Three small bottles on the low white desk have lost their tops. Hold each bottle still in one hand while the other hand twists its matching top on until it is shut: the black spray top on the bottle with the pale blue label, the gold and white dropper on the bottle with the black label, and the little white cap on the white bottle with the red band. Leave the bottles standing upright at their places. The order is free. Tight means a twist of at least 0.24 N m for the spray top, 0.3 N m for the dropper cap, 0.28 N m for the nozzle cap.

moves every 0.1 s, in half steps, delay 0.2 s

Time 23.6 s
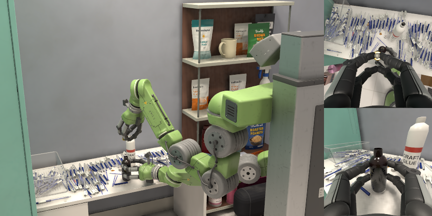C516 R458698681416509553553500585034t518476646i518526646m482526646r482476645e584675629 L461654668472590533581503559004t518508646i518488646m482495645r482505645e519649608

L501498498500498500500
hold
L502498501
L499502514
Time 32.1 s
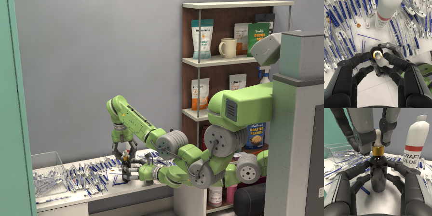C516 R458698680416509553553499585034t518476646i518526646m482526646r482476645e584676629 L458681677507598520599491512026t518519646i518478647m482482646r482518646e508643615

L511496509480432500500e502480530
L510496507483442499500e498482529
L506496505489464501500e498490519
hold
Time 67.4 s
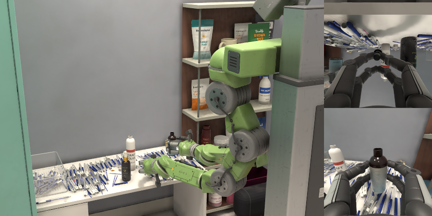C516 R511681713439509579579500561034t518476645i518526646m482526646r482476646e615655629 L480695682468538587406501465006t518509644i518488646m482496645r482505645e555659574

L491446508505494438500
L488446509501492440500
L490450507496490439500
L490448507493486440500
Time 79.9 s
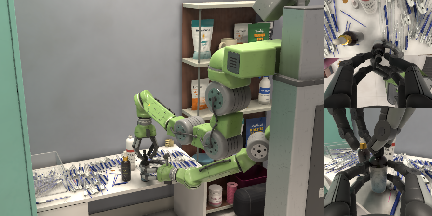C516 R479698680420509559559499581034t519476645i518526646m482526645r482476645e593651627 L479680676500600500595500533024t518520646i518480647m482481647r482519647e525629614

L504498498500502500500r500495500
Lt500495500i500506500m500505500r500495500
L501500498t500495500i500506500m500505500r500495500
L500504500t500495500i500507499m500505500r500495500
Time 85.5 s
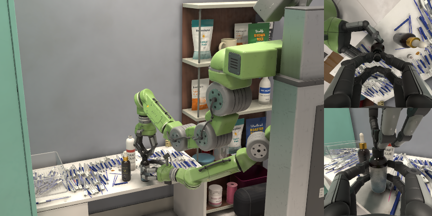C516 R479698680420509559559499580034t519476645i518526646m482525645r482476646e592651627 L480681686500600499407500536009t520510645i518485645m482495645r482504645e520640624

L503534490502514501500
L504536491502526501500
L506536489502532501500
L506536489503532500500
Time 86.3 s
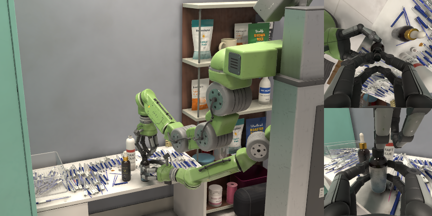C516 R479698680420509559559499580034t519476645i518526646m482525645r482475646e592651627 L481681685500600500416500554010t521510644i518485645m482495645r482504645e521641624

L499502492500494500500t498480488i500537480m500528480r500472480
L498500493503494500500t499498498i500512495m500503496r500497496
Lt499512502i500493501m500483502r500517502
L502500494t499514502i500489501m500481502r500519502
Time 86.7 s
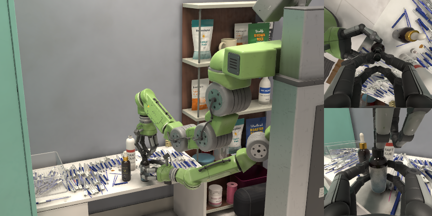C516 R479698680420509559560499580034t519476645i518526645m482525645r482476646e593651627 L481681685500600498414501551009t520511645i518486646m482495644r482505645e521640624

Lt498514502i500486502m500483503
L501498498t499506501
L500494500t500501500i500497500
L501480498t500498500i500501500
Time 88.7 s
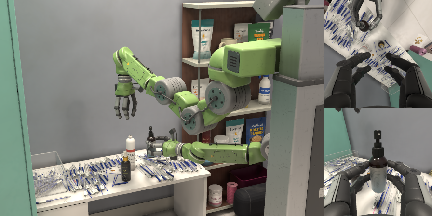C516 R487671691422509562562498579034t519476645i518526646m482526645r482476646e607651627 L458635686501600499469500405033t518524647i518475647m482476647r482524646e507595630

R541422592500510500500e502498514 L460466500501386498500e467466507
R539438590500510500500e498494519 L467472500501388498500e472474506
R537452586500512500500e497494518 L474478501501388498500e479482504
R533472578500510500500 L479482501506390499500e487492497
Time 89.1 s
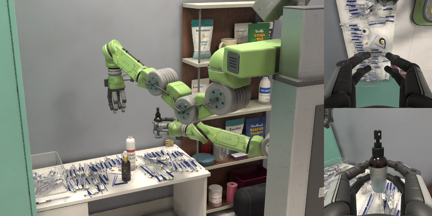C516 R495656707426509567567499574034t519476645i518526646m482526645r482476646e610651631 L449628686503600501538500407033t518524647i518475647m482476647r482524646e499586632

R531480572502510501500 L485486503509392502500e495508494
R529488568502510501500 L489488504510394503500e500514493
R527492566500510500500 L492494507512394501500e504518495
R527490566500508500500 L494490511512394501500e506512499
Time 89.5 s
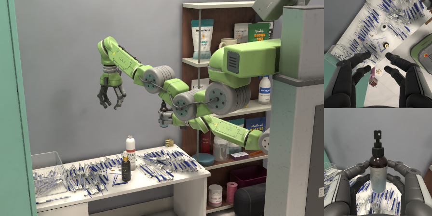C516 R502649726432509573573498568034t519476645i518526646m482526645r482476646e609649637 L444625687500600507595502470033t518524647i518475647m482476647r482524646e496584631

R525492562500508500500 L497494513510394500500
R524496561500510500500 L497494518512394501500
R522494557500510500500 L497496518510402503500
R514498534 L499498512506436502500
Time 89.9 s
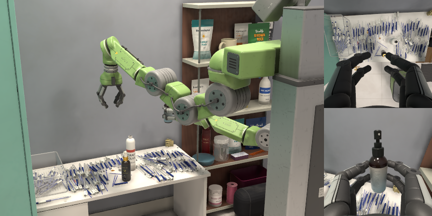C516 R507648739436508577577499564034t519476645i518526646m482526645r482476646e608647642 L442623690493599512590501544033t518524647i518475647m482476647r482524646e498586630

hold
hold
hold
hold
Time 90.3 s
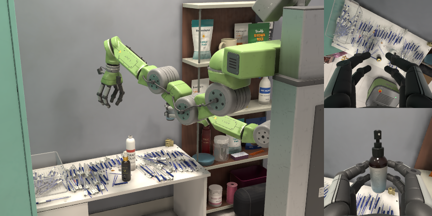C516 R509648746439509579579498561034t519476645i518526646m482526645r482476646e606645646 L441623692487599512567500574033t518524647i518475647m482476647r482524646e500584631

R503498500
Re499496502 L507496498e495526506
hold
hold
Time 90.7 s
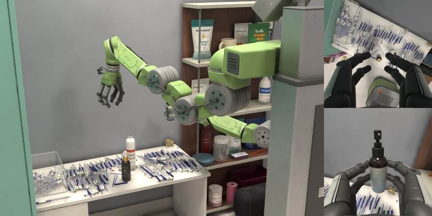C516 R509647745439509579579498561034t519476645i518526646m482526645r482476646e606645646 L441623692487599512568500574033t518524647i518475647m482476647r482524646e500584631

hold
R501498498
R501504498e499506502 L503506500e499506502
R501516498e499518502 L503518500e499520502
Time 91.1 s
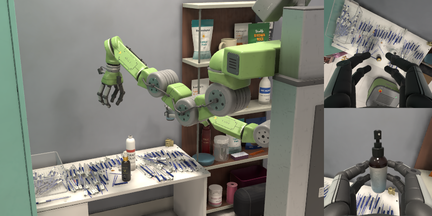C516 R509648745439509579579498561034t519476645i518526646m482526645r482476646e606645646 L441623692487598512568500573033t518524647i518475647m482476647r482524646e500588632

R503532500e499532502 L502534497e499534502
R503544500e499542502 L502544497e499544502
R503554500e499548502 L501552498e499552502
R501552498e499550502 L503550500e499552502
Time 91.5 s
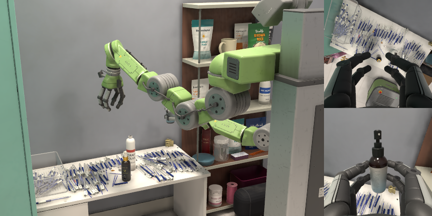C516 R509653745439509579579499561034t519476645i518526646m482526645r482476646e606648646 L441628692487599512568500573033t518524647i518475647m482476647r482524646e500591632

R501548498e498550503 L504548498e499550502
R501542498e498548503 L504542498e499548502
R503546500e499546502 L501544498e499548502
R503542500e499544502 L501542498e499544502
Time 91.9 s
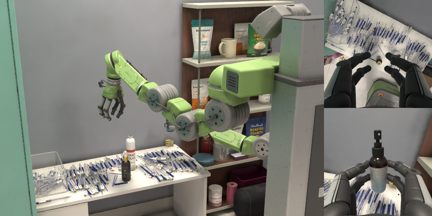C516 R509662745439509579579498561034t519476645i518526646m482526645r482476646e606658646 L441638692487599512568500573033t518524647i518475647m482476647r482524646e500602632

R503540500e499544502 L504542498e499542502
R501540498e499544502 L504540498e499544502
R501542498e499544502 L503542500e499546502
R500542500e499544502 L501542498e499544502
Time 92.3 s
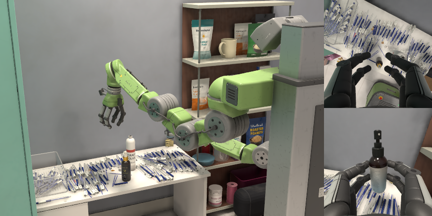C516 R509672745439509579579498561034t519476645i518526646m482526645r482476646e606668646 L441647692487599512568500573033t518524647i518475647m482476647r482524646e500611632

R500538500e499544502 L501540498e499542502
R501530498e499540502 L501530498e499536502
R501516498e499526502 L503516500e499522502
R503504500
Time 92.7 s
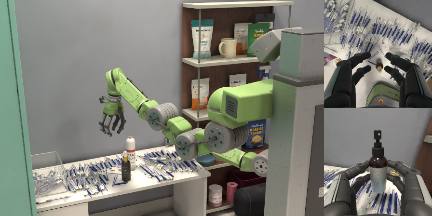C516 R509682746439509579579498561034t519476645i518526646m482526645r482476646e606677646 L441658692487599512568500573033t518524647i518475647m482476647r482524646e500621632

hold
hold
hold
hold
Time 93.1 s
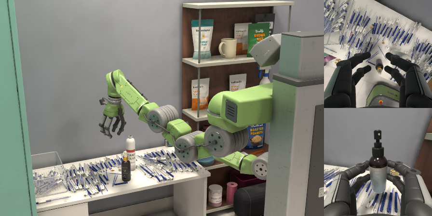C516 R509683746439509579579498561034t519476645i518526646m482526645r482476646e606680646 L441659692487598512568500573033t518524647i518475647m482476647r482524646e500623632

R503502535500504500500
R503506568499508502500
R504510581499510502500r500547472
R505516572500512500500
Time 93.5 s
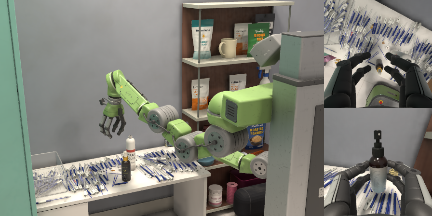C516 R510684750440509580580499560034t519476645i518526646m482526645r482476646e605680647 L442659692487598512568500573033t518524647i518475647m482476647r482524646e500623632

R503518558500512500500
R503518545500512500500
R501526531
R500532523
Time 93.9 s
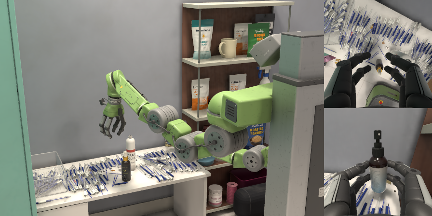C516 R510688764447509584584499553034t519476645i518526646m482526645r482476646e599677657 L441659692487598512568500573033t518524647i518475647m482476647r482524646e500623632

R501534516
R501530511
R502524504
R503514500
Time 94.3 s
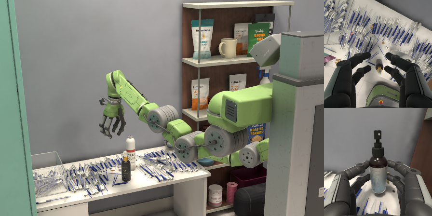C516 R510694769449509585586499552034t519476645i518526646m482526645r482476646e596674661 L441659692487599512568500573033t518524647i518475647m482476647r482524646e500623632

R502506497
R504502498
R503500500
hold
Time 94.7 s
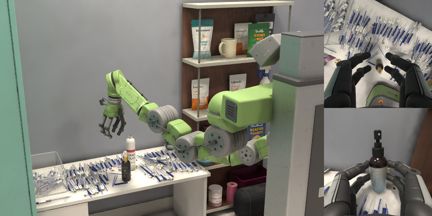C516 R510698769449509585586499552034t519476645i518526646m482526645r482476646e595672663 L441659692487599512568500573033t518524647i518475647m482476647r482524646e500623632

R502498497
hold
hold
Rt500526489i500462483m500462483r500538481
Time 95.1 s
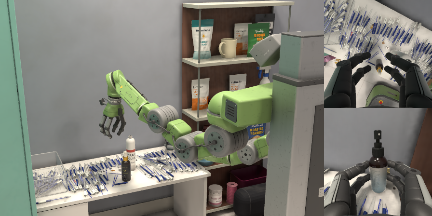C516 R510698769449509585586499552034t519476645i518526646m482526645r482476646e595672663 L441659692487599512568500573033t518524647i518475647m482476647r482524646e500623632

Rt500509497i500486496m500486496r500514496
Rt500499500i500500501m500500501r500500501
Rt500499500i500501500m500501500r500499500
Rt500498500i500501500m500501500r500499500
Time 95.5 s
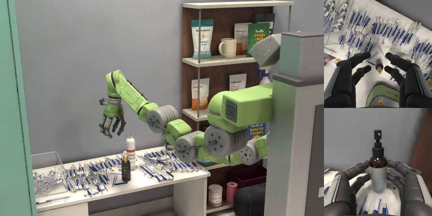C516 R510698769449509585586499552036t519475645i518527646m482527646r482475646e595672663 L441659692487599512568500573033t518524647i518475647m482476647r482524646e500623632

Rt500498500i500501499m500501499r500499499
Rt500494500i500504500m500504500r500494500
Rt500489501i500512500m500512500r500486500
Rt500484500i500516500m500516500r500483500
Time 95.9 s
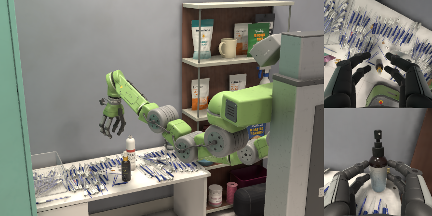C516 R510698769449509585586499552041t519472646i518529646m482529646r482473646e595672663 L441659692487599512568500573033t518524647i518475647m482476647r482524646e500623632

Rt500487500i500513500m500513500r500486500
Rt500492500
hold
hold
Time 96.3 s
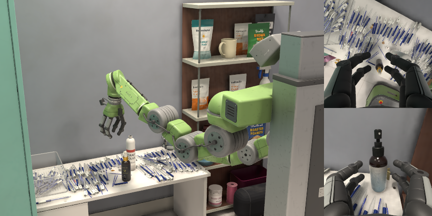C516 R510698769449509585586499552072t519456646i518544646m482544646r482456646e595672663 L441659692487599512568500573033t518524647i518475647m482476647r482524646e500623632

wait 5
R505496496
R515496481
R525492461
R533486440500496500500
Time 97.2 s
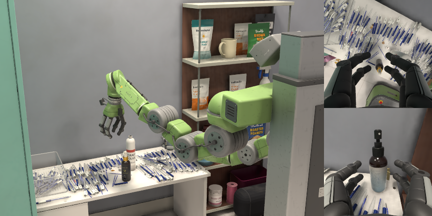C516 R510698769449509585586499552075t519454646i518546646m482545646r482454646e595672663 L441659692487599512568500573033t518524647i518475647m482476647r482524646e500623632

R535474428500492500500
R530470415500490500500
R519468406502488501500
R501472397502486501500
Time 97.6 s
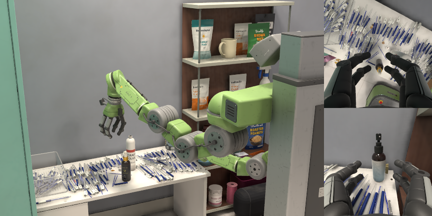C516 R515696759447510584584499554075t519454646i518546646m482545646r482454646e604686652 L441659692488599512568500573033t518524647i518475647m482476647r482524646e500623632

R484474392502484501500
R471478390500484500500
R466484390500486500500
R460492388502486501500
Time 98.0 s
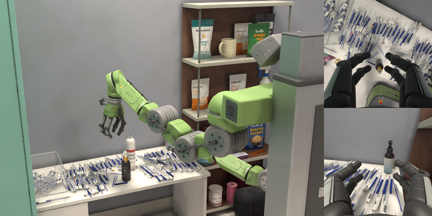C516 R517691741440509579580499560075t519454646i518546646m482545646r482454646e613693640 L442659692488599512568500573033t518524647i518475647m482476647r482524646e499623632

R455498388502484501500
R449500385500484500500
R442502382499484502500
R436504386500484503500
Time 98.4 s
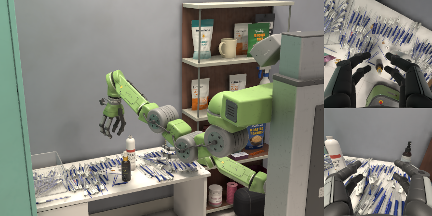C516 R508689715431509572572499569075t519454646i518546646m482545646r482454646e616696631 L441659692487599512568500573033t518524647i518475647m482476647r482524646e499623632

R433504393502482501500
R433504410500482500500
R432506428500484500500
R435510447499486502500
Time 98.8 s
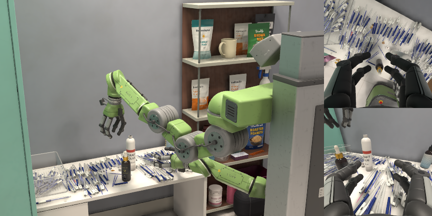C516 R495689692424509564564499577075t519454646i518546646m482545646r482454646e614697625 L441659692487599512568500573033t518524647i518475647m482476647r482524646e500623632

R436512461499490502500
R441518472500494500500
R444520475500494500500
R449526478500494500500
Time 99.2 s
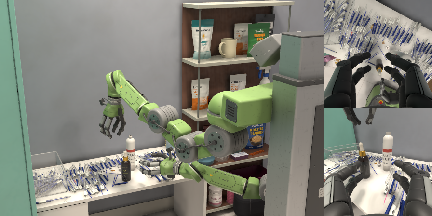C516 R482691681418509557557500582075t519454646i518546646m482545646r482454646e606694624 L441659692487599512568500573033t518524647i518475647m482476647r482524646e500623632

R453526479500494500500
R471520485
R489508494
R500500497
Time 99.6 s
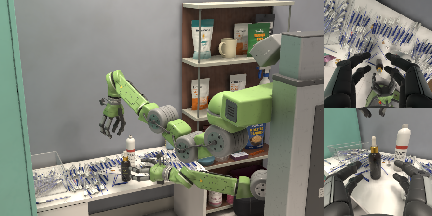C516 R469697675416508554554500584075t519454646i518546646m482545646r482454646e597691625 L441659692487598512568500573033t518524647i518475647m482476647r482524646e500623632

hold
R500498500t500502500i500498500m500498500r500502500
R487498510t500506500i500495500m500495500r500505500
R471498521i500495500m500495500r500505500
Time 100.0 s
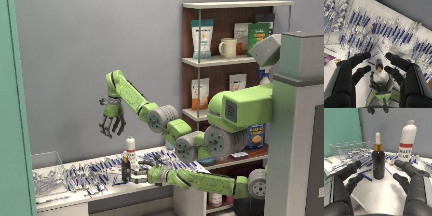C516 R468698674416509553553500585075t519454646i518546646m482545646r482454646e596690624 L442659692487599512568500573033t518524647i518475647m482476647r482524646e500623632

R465500523t500505500i500495500m500495500r500505500
R467500523t500505500i500495500m500495500r500505500
R474498518t500505500i500495500m500495500r500505500
R479496514t500505500i500495500m500495500r500505500
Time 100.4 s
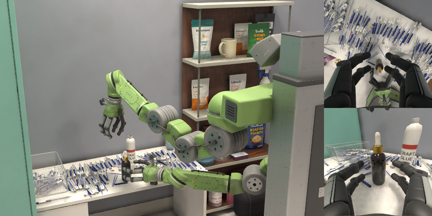C516 R462698678416508553553500585064t519461646i518540646m482540646r482459646e591686627 L441659692487599512568500573033t518524647i518475647m482476647r482524646e500623632

R487498507t500505500i500495500m500495500r500505500
Rt500505500i500495500m500495500r500505500
Rt500505500i500495500m500495500r500505500
Rt500505500i500495500m500495500r500505500
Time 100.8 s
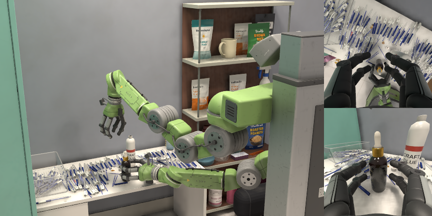C516 R458698681416508553553500585053t519466646i518535646m482535646r482464646e585681629 L441659692487598512568500573033t518524647i518475647m482476647r482524646e500623632

Rt500505500i500495500m500495500r500505500
Rt500505500i500495500m500495500r500505500
Rt500504500i500495500m500495500r500505500
Rt500499500i500501500m500501500r500505500
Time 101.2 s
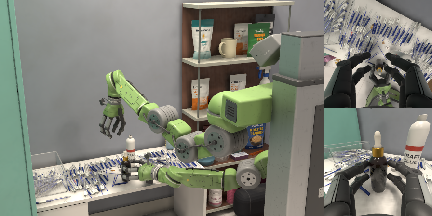C516 R458698681416509553553500585040t519473646i518529646m482529647r482471646e585681629 L441659692487599512568500573033t518524647i518475647m482476647r482524646e500623632

Rt500503499i500496499m500496499r500504499
Rt500518494i500475492m500475492r500523492
R503486500t500530487i500458480m500458480r500540480
R503472500t500535482i500452472m500451472r500547472
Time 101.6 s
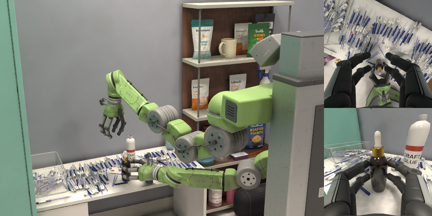C516 R458698681416509553553500585038t519474646i518528646m482528647r482474646e585681629 L441659692487599512568500573033t518524647i518475647m482476647r482524646e500623632

R512456501i500453473
R526444502500502500500r500546474
R544444506500504500500r500545474
R556448513502506501500t500533483i500452473
